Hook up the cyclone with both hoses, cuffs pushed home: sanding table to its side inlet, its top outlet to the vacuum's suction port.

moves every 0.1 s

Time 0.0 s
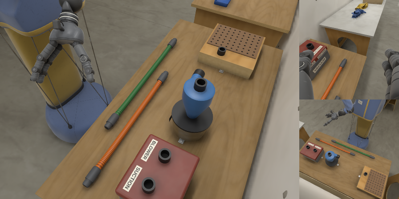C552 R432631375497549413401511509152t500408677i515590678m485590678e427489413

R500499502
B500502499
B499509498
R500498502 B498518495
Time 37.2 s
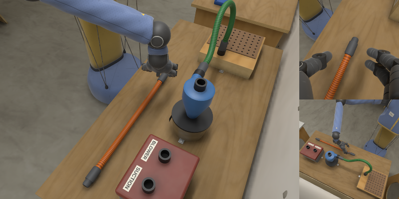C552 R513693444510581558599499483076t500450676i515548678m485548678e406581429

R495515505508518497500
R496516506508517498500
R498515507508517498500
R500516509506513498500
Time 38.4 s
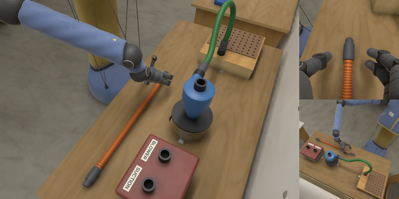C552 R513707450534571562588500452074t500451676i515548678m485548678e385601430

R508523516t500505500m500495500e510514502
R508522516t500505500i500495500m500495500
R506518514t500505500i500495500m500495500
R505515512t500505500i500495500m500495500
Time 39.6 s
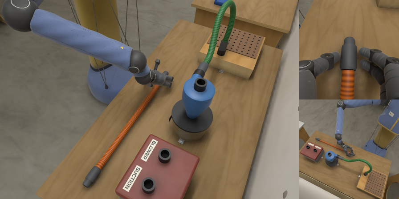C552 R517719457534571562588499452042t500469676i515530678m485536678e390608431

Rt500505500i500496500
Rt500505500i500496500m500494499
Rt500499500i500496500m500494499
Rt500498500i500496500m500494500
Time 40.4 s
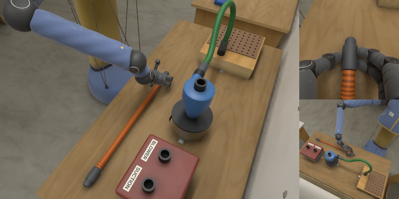C552 R517719457534571562588499452034t500472677i515527678m485529678e390608431

Rm500494500
Rt500506498i500496499m500495498
Rt500519493i500485496m500485495
Rt500531487i500477492m500476491
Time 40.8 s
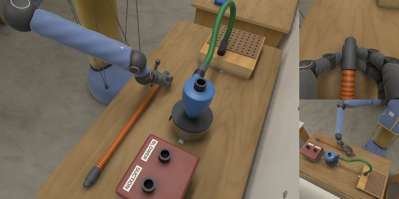C552 R517719457534571562588499452030t500474676i515524677m485528678e390608431

Rt500532486i500476491m500472490
R499498501t500531486i500476491
R499486501m500471489
R500472501t500528487i500478491m500473490
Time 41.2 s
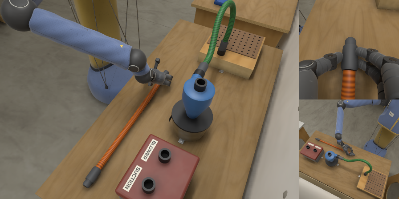C552 R517716457534571562588500452027t500476675i515523677m485527678e389608431

R501457499498499500500t500523491i500482494m500477493e495477497
R502447496496498500500t500521491i500484494m500479493e495470497
R505444491492498501500t500524490i500481493m500476492e501465496
R507445487488497501500t500528488i500479492m500474491e505464496
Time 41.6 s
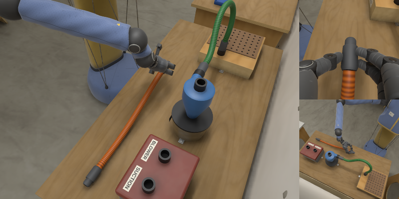C552 R518694454533576556589496454027t500475676i515523677m485527678e386596429

R509445484485496500500t500531486i500476491m500471489e507460497
R509446482484495500500e509459498
R509445482484495501500e511459499
R508447482484496501500e512460502
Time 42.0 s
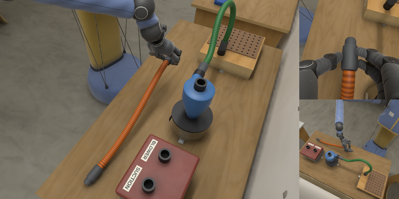C552 R522672445530587539591486462027t500476675i515523677m485527678e389578429

R509446482484496500500
R509446482484495500500
R509447483484496501500
R509447482483496501500e513461506
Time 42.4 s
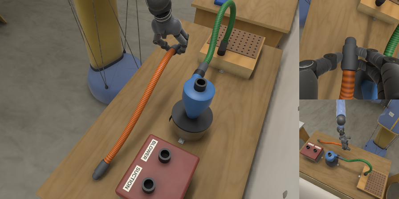C552 R525649436528594520593478472027t500476676i515523677m485527678e392562430

R509447483483496501500e514459508
R509446483483496501500e513461509
R509448483483496501500e512466509
R509447482483496500500e511466510
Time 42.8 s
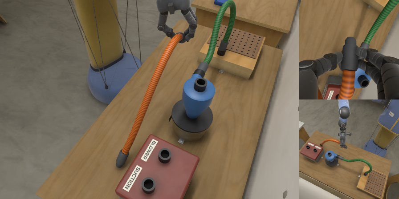C552 R529626427528596499595473484027t500476676i515523677m485527678e397545434

R509448483483496500500e511467511
R509447482483496500500e510468512
R509448483483496501500e510470512
R509449483483496501500e510471512
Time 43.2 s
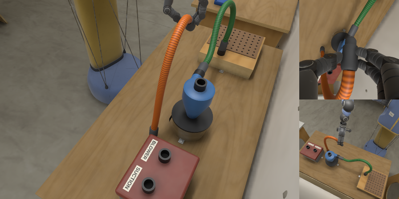C552 R533604418528593478595470496027t500475676i515523677m485527678e400530439

R509451480483496500500e508466516
R510455477483496500500e506456523
R511464468484496500500e508460522
R513474459484497500500e511478513
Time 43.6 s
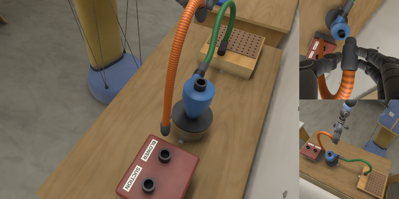C552 R537587405530586459595471509027t500475676i515523677m485527678e403513448

R515491452485497501500e515497503
R515506451486497501500e517513494
R513526466488498503500e519521490
R509544484489499506500e524521492
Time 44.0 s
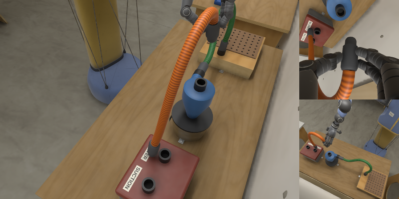C552 R543593387528579446596477517027t500475676i515523677m485527678e410515447

R507553498489500508500e529519495
R506554506490500509500e533519496
R505556508491500509500e536519497
R505553507492500509500e537519499
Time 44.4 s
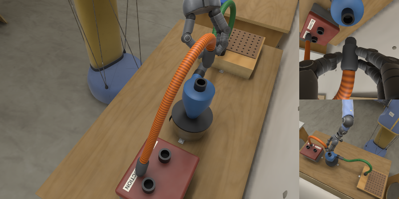C552 R545616387519575436598492519027t500475676i515523677m485527678e423522446

R504545506493500508500e534519500
R503534505495500506500e527516501
R501517504497500503500
hold
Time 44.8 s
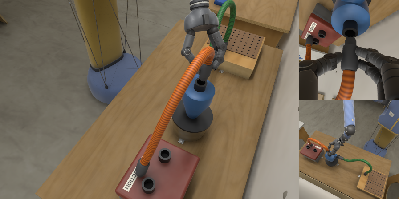C552 R546629388513572432598500519027t500475676i515523677m485527678e433527447

hold
hold
R501498502499500501500
hold
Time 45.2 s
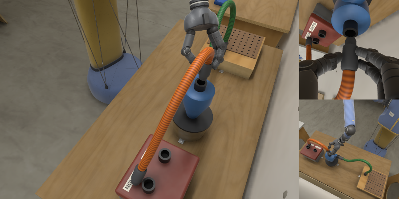C552 R546629388513572432598501519027t500475676i515523677m485527678e434527447

hold
hold
hold
R498503502498500500500
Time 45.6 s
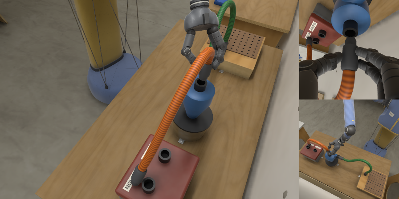C552 R546629388513571431598501519027t500475676i515523677m485527678e434527447

R498508503497500501500
R499509503
R500508502
R499507501
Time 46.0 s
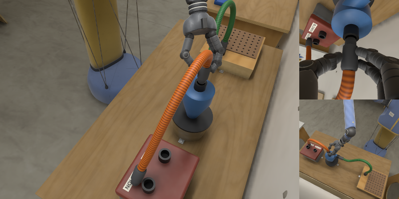C552 R545634389513570430598502519027t500475676i515523677m485527678e435529446

R499507502
R500506502
R500505502
R500502501
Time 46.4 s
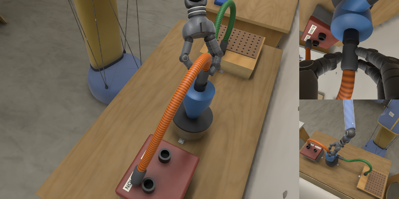C552 R545637389513570430598502519027t500475676i515523677m485527678e436531446

hold
hold
hold
R500503502
